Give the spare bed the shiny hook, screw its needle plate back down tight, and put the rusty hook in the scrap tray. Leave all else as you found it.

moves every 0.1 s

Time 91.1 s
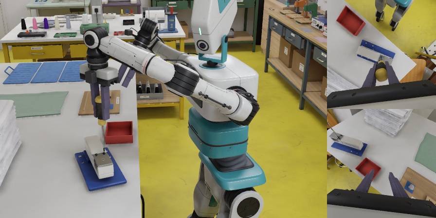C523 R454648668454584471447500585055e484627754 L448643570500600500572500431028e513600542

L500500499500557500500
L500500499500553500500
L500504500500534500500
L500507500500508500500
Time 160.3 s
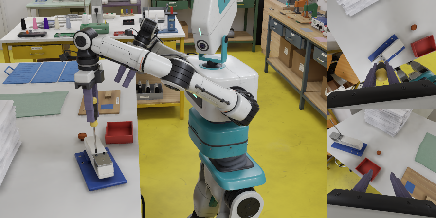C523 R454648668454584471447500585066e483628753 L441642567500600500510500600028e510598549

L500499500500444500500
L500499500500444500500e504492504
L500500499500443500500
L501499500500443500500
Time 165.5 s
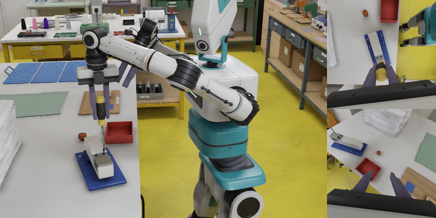C523 R454648668454584471447500585066e483628753 L448643570500600500594500534028e515597544

L500499500500442501500
L500500500500442500500
L499500500501443500500e504491507
L499500500500443500500
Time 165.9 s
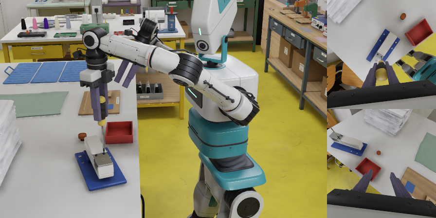C523 R454648668454584471447500585066e483628753 L448643570500600500535500594028e517593546

L500499500500443500500
L500499500500443500500
L500499499500443500500
L500500500500442500500e505490507
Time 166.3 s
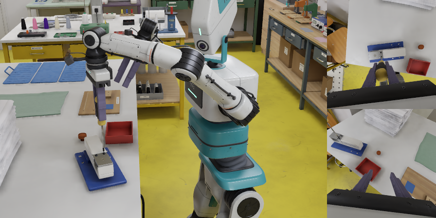C523 R454648668454584471447500585066e483628753 L448642570500600500461500592028e518590548

L500500500500442500500
L500500500500443500500
L501500500500443500500e502498503
L501499499500443500500e500501499
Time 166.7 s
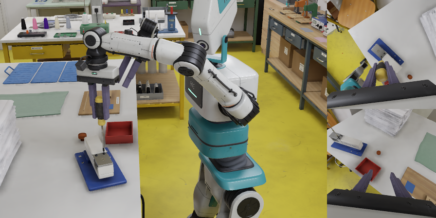C523 R454648668454584471447500585066e483628753 L448643570500600500402500519028e520587551

L501499499500443500500
L500500500501442500500e500500499
L500501501501446500500
L500504500500467499500
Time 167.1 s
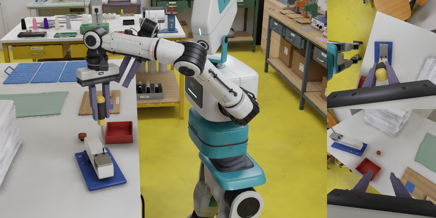C523 R454648668454584471447500585066e483628753 L448643570500600500414500448028e520587550

L500507500500492499500
L500505500500522500500
L500502500500546500500
L500502500500557500500
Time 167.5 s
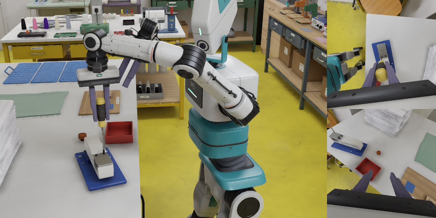C523 R454648668454584471447500585066e483628753 L448644570500600500402500481028e519588549

L500502500500559500500
L500502500500559500500
L500502500500559500500e497506495
L499502500500559500500
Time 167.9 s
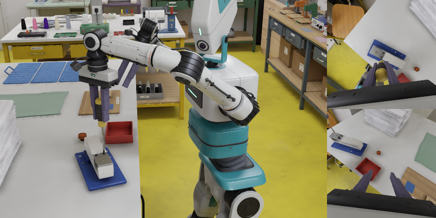C523 R454648668454584471447500585066e483628753 L448644570500600499423500564028e518592546

L499502500500559500500
L499502500500559500500
L500502500501558500500e497507495
L500502500500558500500
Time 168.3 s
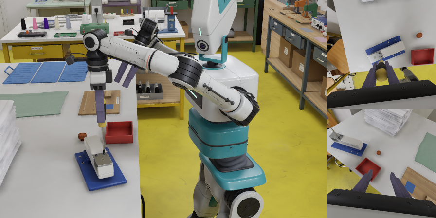C523 R454648668454584471447500585066e483628753 L448644570500600500499500600028e516595544

L500502500500559500500
L500502500500559500500
L500502500500559499500
L500502500500559499500
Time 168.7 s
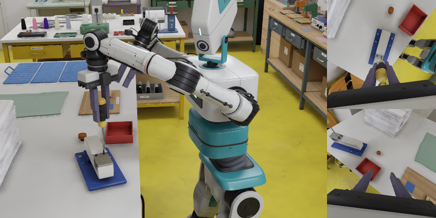C523 R454648668454584471447500585066e483628753 L448644570500600499569501572028e514599542

L500502500500559500500e498506496
L500502499501559500500
L500502499501559500500
L500502500500559500500e499503498
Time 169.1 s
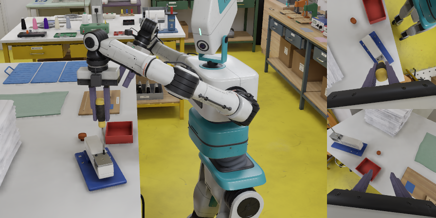C523 R454648668454584471447500585066e483628753 L448644570500600500598500481028e513602541

L500502500500559500500e501498500
L500502500500559500500
L500502500500555500500e499502499
L500502500500534499500
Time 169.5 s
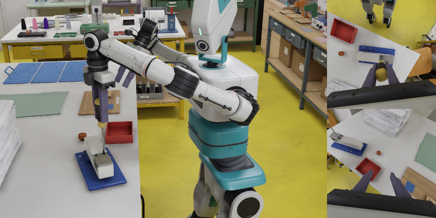C523 R454648668454584471447500585066e483628753 L448644570500600500554500416028e513602541

L500502500500512499500
hold
L500502500500501500500
hold
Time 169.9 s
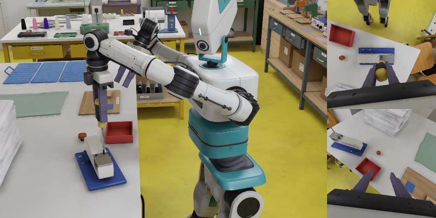C523 R454648668454584471447500585066e483628753 L448644570500600500550500413028e513602541

hold
L500498500500496499500
L500494500500489499500
L500494501500470500500
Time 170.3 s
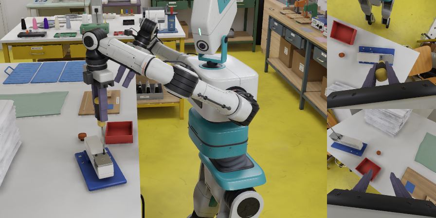C523 R454648668454584471447500585066e483628753 L448643570501600500561500421028e513601542

L500497501500452500500
L500499500500444500500e505491503
L500500500500443500500
L500500500500443501500
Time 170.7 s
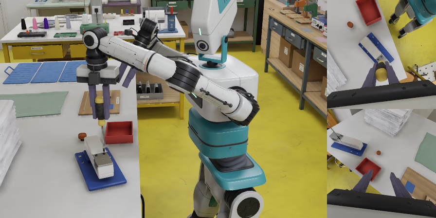C523 R454648668454584471447500585066e483628753 L448643570500600500600500492028e514598543

L499500500500443501500
L499499500501443500500e504492504
L500499500501443500500
L500500500500443500500
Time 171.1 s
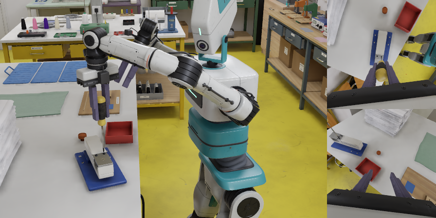C523 R454648668454584471447500585066e483628753 L448643570500600500571500570028e516595544

L500500500500443500500
L499500500500442500500e504491507
L500499500500442500500
L500499500500443500500
